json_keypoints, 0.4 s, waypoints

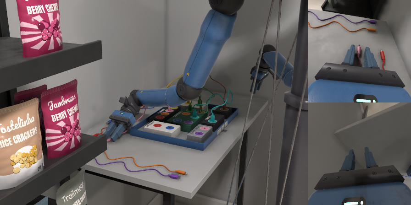R 550 -263 880, 39 -4 -92, -43 87 -22, 32. L 387 541 818, -49 71 -50, 82 57 0, 30. Base. Camera -1048 900 1468, 88 -34 -33, -36 -93 -1
{"right": {"points": [502.9, -258.3, 989.9, 561.0, -285.6, 885.3, 538.7, -240.5, 873.9]}, "left": {"points": [445.6, 455.6, 877.8, 407.2, 555.6, 818.1, 366.0, 527.2, 818.1]}, "base": [0.0, 0.0, 0.000]}

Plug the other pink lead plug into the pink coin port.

{"right": {"points": [502.9, -258.2, 989.9, 561.1, -285.5, 885.3, 538.8, -240.4, 873.9]}, "left": {"points": [448.0, 457.9, 875.5, 394.1, 547.5, 815.8, 378.0, 535.6, 815.8]}, "base": [0.1, 0.0, 0.000]}
